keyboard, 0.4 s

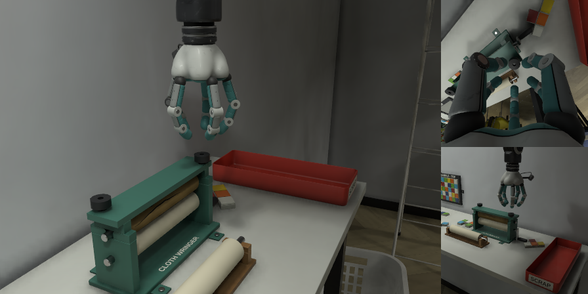R -36 206 735, 0 100 0, 90 0 -45, 52, tips 0 -34 147, 32 -10 146, 20 27 147, -20 28 147, -32 -10 147. Camera 409, 0 32 95, 100 0 0

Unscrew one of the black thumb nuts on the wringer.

> d1 f22 e1
